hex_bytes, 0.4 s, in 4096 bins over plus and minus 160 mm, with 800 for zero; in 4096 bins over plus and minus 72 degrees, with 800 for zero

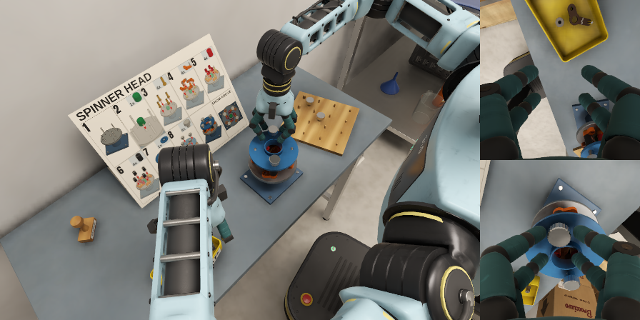R 53 578 478, -2 100 -8, 98 1 -22, 28, tips 18 -22 131, 19 22 131, -19 22 131, -19 -23 131. L -90 564 223, 0 100 0, -50 0 86, 46, tips 19 31 131, 19 -31 131, -19 -32 131, -19 31 131. Base. Camera 739, -4 82 56, 100 5 0

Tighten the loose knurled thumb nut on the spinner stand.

7F085D8087C57F250ABFF800800800800800800800800800800800800800800800800800800974800800800800800800800800800800800800800800800
